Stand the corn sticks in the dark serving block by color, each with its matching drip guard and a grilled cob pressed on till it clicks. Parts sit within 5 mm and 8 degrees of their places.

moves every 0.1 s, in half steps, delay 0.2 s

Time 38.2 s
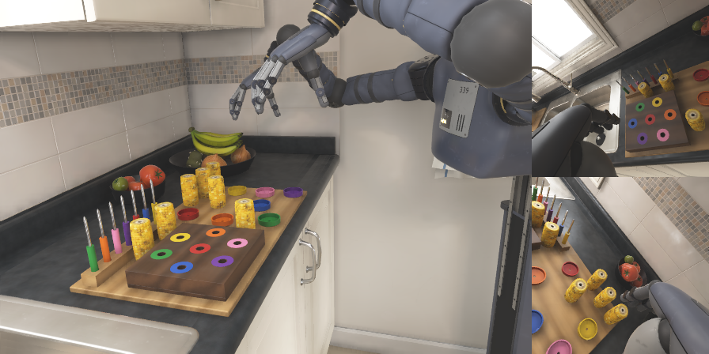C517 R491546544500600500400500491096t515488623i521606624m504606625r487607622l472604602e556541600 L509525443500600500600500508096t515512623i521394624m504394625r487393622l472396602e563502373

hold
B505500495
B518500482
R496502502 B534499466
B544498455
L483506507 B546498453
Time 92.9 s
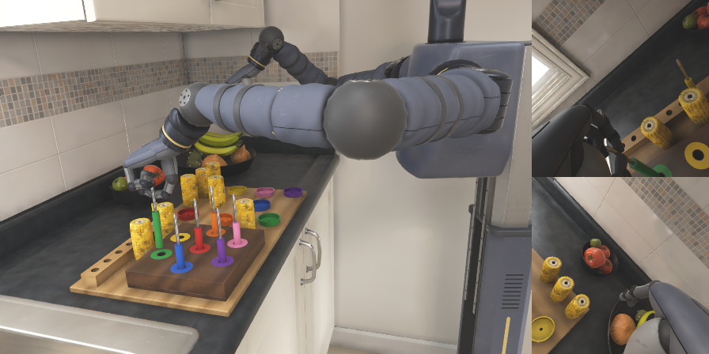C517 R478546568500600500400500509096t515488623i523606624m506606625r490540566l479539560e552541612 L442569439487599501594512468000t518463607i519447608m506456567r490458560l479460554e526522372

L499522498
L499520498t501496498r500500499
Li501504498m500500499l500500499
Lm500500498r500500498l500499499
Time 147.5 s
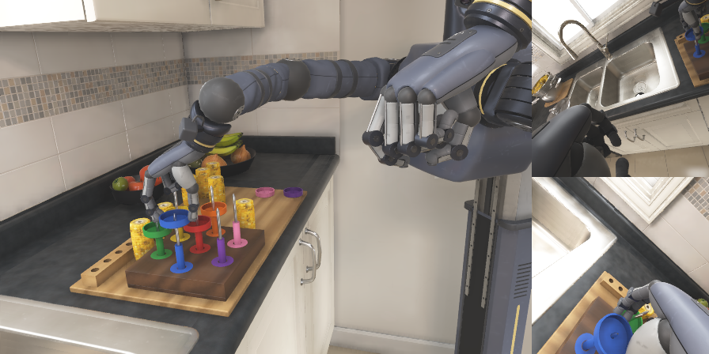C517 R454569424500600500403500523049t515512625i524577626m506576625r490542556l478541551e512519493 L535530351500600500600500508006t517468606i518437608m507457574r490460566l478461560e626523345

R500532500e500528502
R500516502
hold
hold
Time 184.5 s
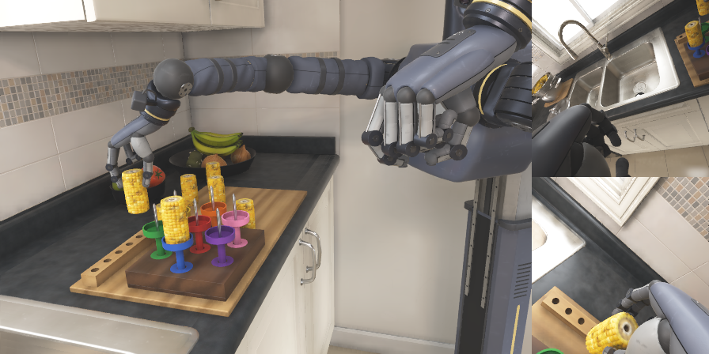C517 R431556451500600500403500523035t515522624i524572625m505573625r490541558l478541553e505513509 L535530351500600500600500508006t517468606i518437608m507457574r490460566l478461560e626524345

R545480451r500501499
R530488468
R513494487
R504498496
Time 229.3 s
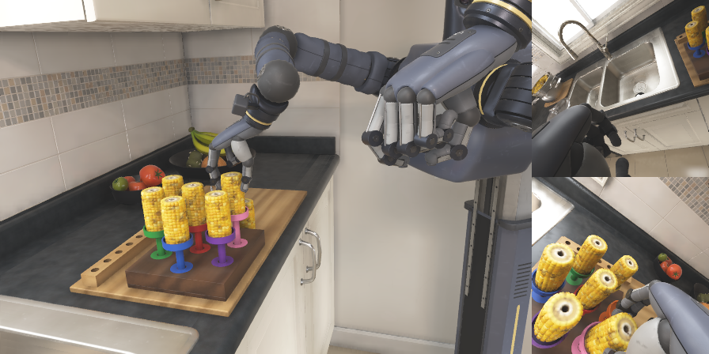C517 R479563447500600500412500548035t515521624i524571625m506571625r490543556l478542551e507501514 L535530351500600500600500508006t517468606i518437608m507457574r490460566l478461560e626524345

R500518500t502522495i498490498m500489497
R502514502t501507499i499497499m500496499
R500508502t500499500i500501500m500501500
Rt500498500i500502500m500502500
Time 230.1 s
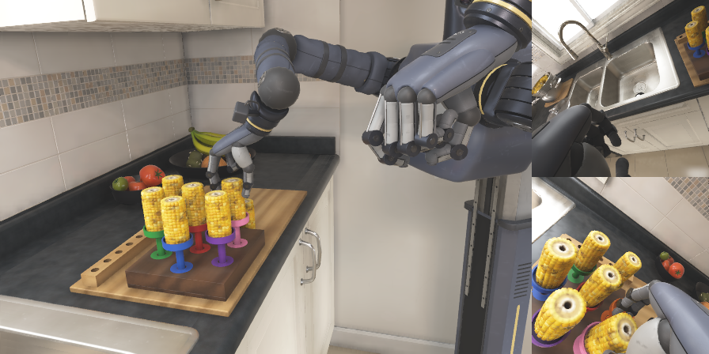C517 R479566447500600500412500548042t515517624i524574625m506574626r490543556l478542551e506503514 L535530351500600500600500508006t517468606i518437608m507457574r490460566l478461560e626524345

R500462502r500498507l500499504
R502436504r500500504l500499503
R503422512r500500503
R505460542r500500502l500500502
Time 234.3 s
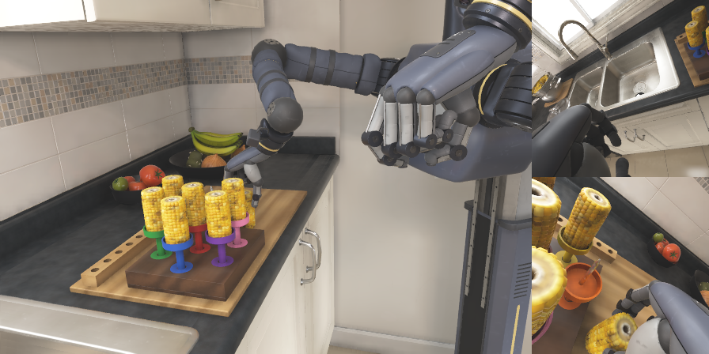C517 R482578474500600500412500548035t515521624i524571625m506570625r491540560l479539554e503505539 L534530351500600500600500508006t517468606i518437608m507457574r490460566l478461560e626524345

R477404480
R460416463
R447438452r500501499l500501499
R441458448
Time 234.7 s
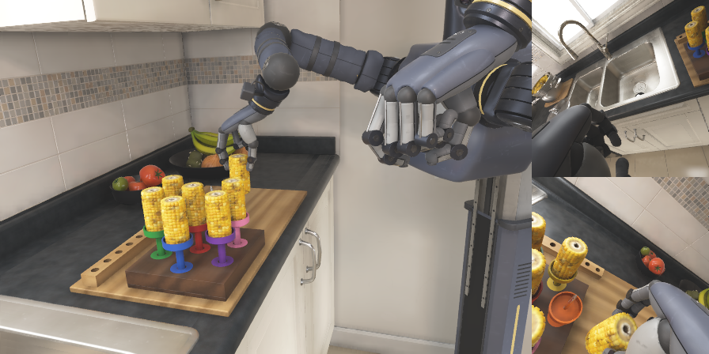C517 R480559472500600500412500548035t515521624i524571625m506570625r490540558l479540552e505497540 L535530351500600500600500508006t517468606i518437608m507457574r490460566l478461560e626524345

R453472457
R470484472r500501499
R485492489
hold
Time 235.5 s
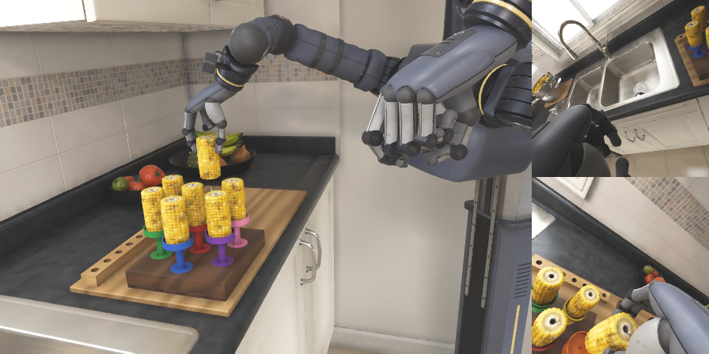C517 R467547461500600500412500548035t515521624i524571625m506570625r490542556l478541551e507495527 L535530351500600500600500508006t517468606i518437608m507457574r490460566l478461560e626524345

R500526500
R500528500
R502536500e496510500
R502546502e494516498
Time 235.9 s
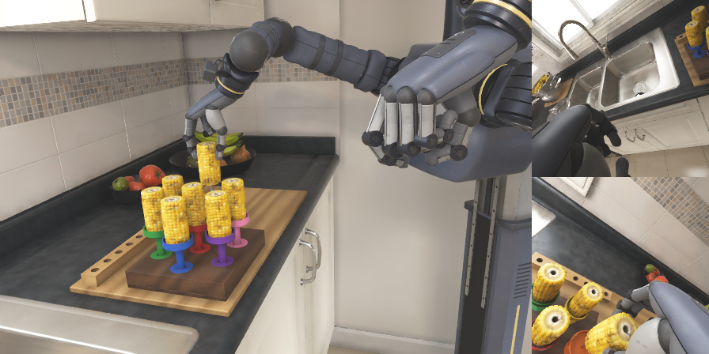C517 R467551460500600500412500548035t515521624i524571625m506570625r490542556l478541551e506496527 L535530351500600500600500508006t517468606i518437608m507457574r490460566l478461560e626524345

R502554502e492524499
R500554502e492524499
R500544502
R500532500
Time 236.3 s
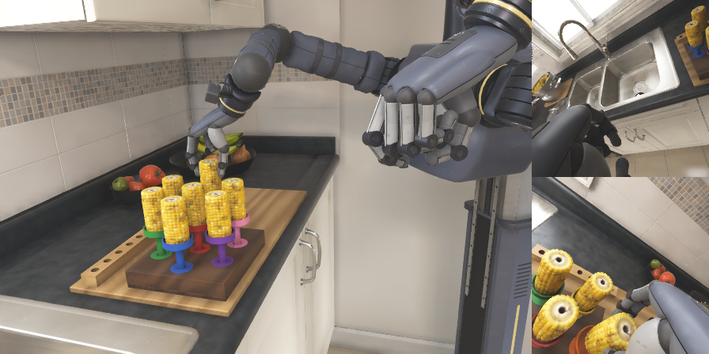C517 R467563461500600500412500548035t515521624i524571625m506570625r490542556l478541551e504502527 L535530351500600500600500508006t517468606i518437608m507457574r490460566l478461560e626524345

R502530500
R502538502t501528492m500487496r500501499
R500536502t503529492m500486496
hold
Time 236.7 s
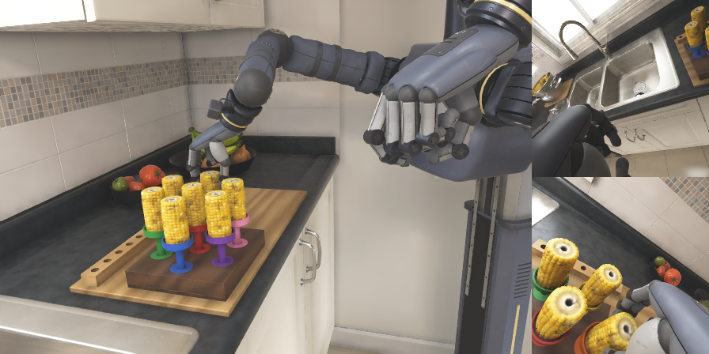C517 R467567460499600499412499548034t515521624i524571625m506570625r490542556l478541551e504503527 L535530351500600500600500508006t517468606i518437608m507457574r490460566l478461560e626523345

R498536502
R498532502
R498520502
R498504502
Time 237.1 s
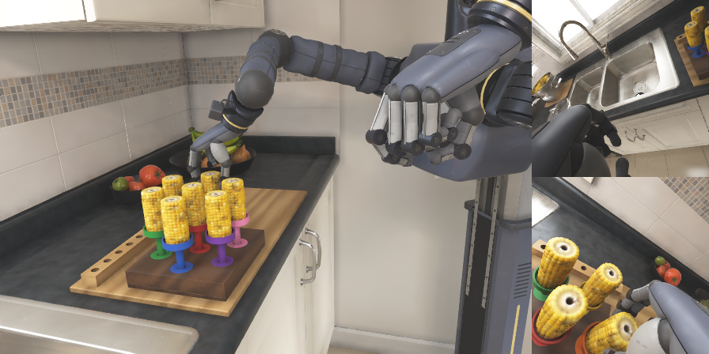C517 R467567460498600499412499548034t515521624i524571625m506570624r490543556l478541551e503503527 L536530351500600500600500508006t517468606i518437608m507457574r490460566l478461560e627524345

R498490502
R500478502
R502478502
hold
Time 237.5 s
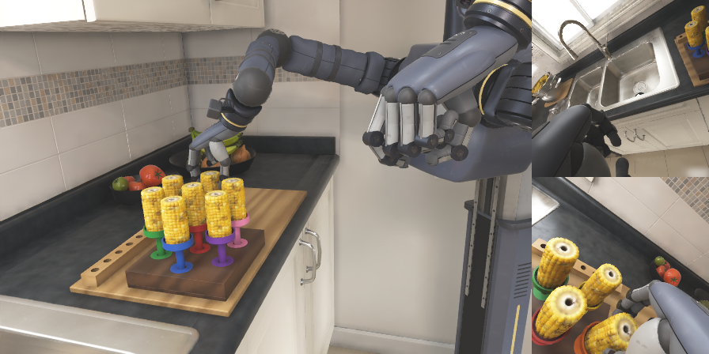C517 R467566461500600500412500548035t515521624i524571625m506570625r490543556l478541551e504503527 L534531351500600500600500508006t517468606i518437608m507457574r490460566l478461560e626524345

hold
hold
hold
hold
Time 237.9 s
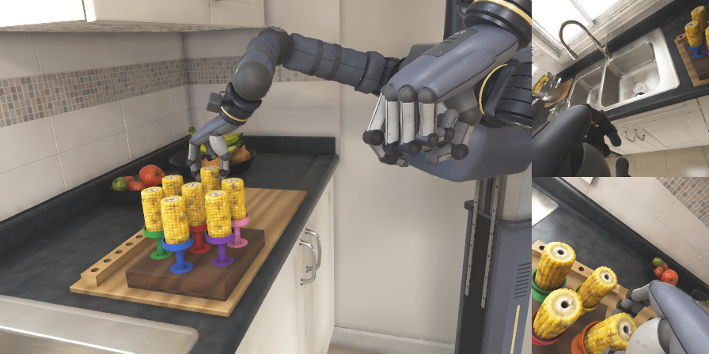C517 R467563461500600500412500548035t515521624i524571625m506570625r490543556l478541551e504501527 L535530351500600500600500508006t517468606i518437608m507457574r490460566l478461560e626523345

hold
R500504500
R500512500t501522495i499489498m500489496
R500514500t500507499i500496500m500496499
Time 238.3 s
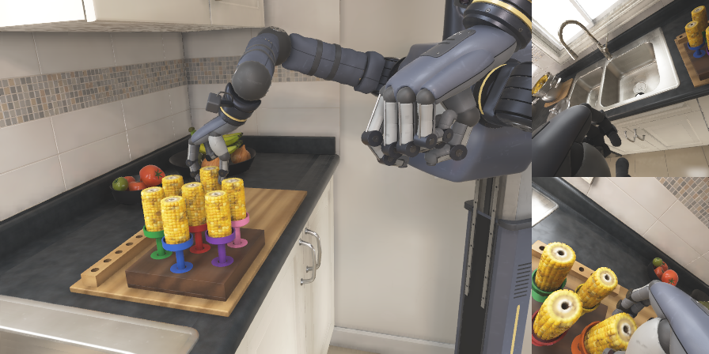C517 R467564461500600500412500548035t515521624i524571625m506570625r490543556l478541551e504501527 L535530351500600500600500508006t517468606i518437608m507457574r490460566l478461560e626523345

R500510502t500499500i500501500m500501500
Rt500498500i500502500m500502500
Rt500498500i500504500m500503500
Rt500497500i500504500m500504500
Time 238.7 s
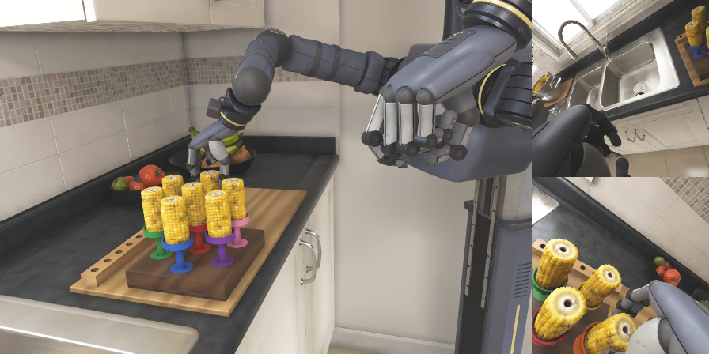C517 R467566461500600500412500548037t515519624i524572626m506571626r490543556l478541551e504502527 L534530351500600500600500508006t517468606i518437608m507457574r490460566l478461560e626523345

R500498500t500494500i500507500m500508500r500500503l500499502
R500486500t500496500i500505500r500499503l500498505
R500472500r500498507l500499504
R502450504r500499503
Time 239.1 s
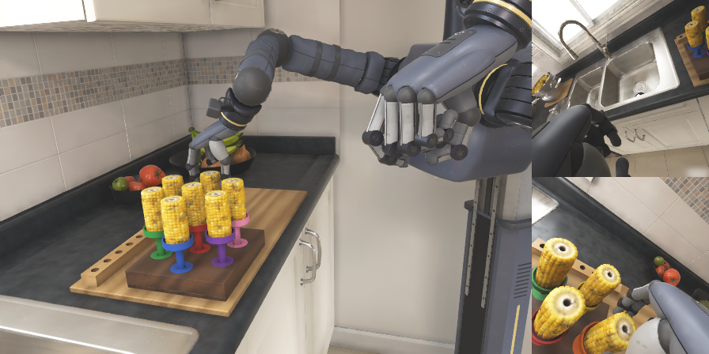C517 R467566461500600500412500548049t515514624i524578625m506578626r490542557l478541552e504502527 L535530351500600500600500508006t517468606i518437608m507457574r490460566l478461560e626523345

R503430510r500500502l501500502
R506422528r500500502l500500502
R509426547l500500502
R512438565l500500502
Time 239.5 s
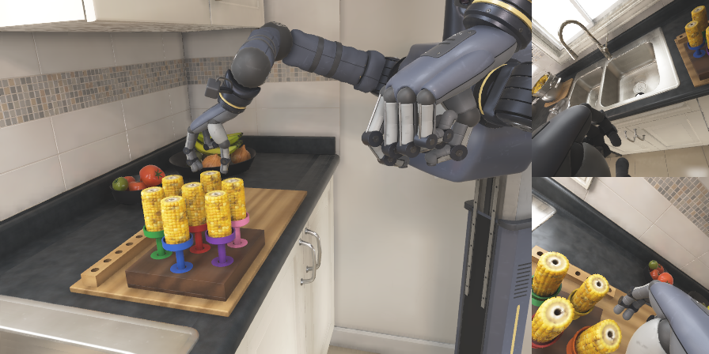C517 R467555462500600500412500548052t515513624i524580625m506581626r490541561l478540556e505497529 L535530351500600500600500508006t517468606i518437608m507457574r490460566l478461560e626523345

R515450579r500500502
R516458585
R517460583r500500502
R515462577r500499501l501499501
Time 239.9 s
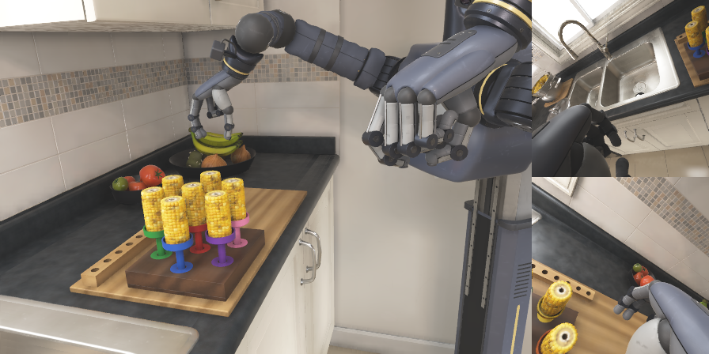C517 R470540478499600500412500548052t515513624i524580625m506581626r490541564l478540559e509490547 L535530351500600500600500508006t517468606i518437608m507457574r490460566l478461560e626523345

R514466567e530480562
R511476549e533472544
R506484532e522480528
R503492516
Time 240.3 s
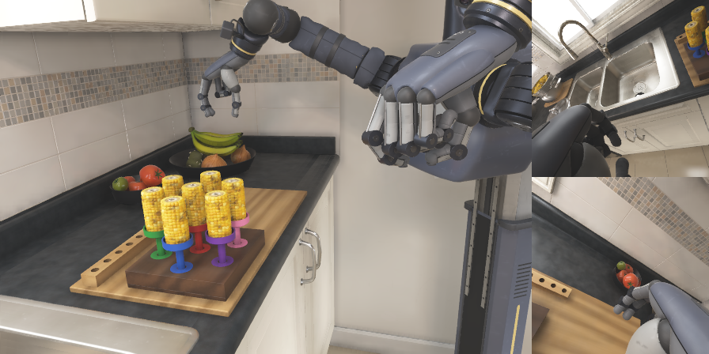C517 R473533492499600500412500548052t515513624i524580625m506581626r490540566l479539559e514487559 L535530351500600500600500508006t517468606i518437608m507457574r490460566l478461560e626524345

hold
hold
hold
hold
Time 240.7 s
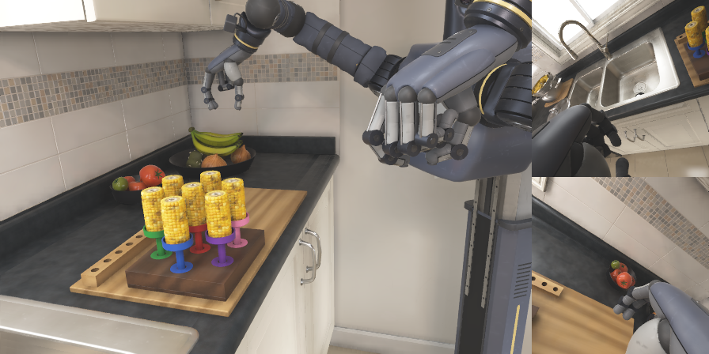C517 R474531497500600500412500548052t515513624i524580625m506581626r490540566l479539560e517484563 L535530351500600500600500508006t517468606i518437608m507457574r490460566l478461560e626523345

hold
hold
hold
hold
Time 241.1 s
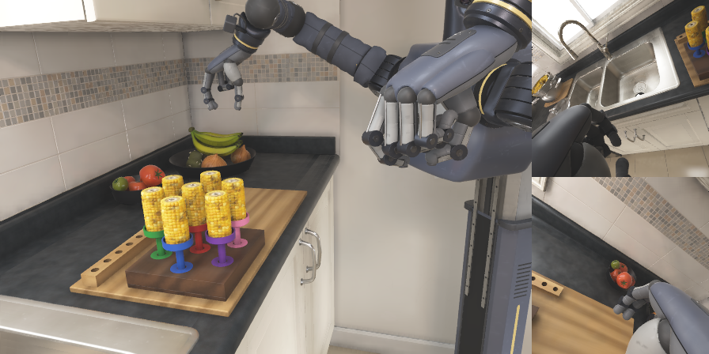C517 R474531497500600500412500548052t515513624i524580625m506581626r490540566l479539560e517484563 L535530351500600500600500508006t517468606i518437608m507457574r490460566l478461560e626523345

hold
hold
hold
hold
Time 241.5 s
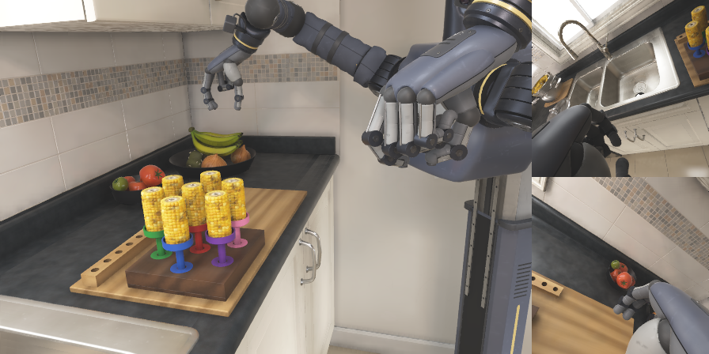C517 R474531497500600500412500548052t515513624i524580625m506581626r490540566l479539560e517484563 L535530351500600500600500508006t517468606i518437608m507457574r490460566l478461560e626523345

done
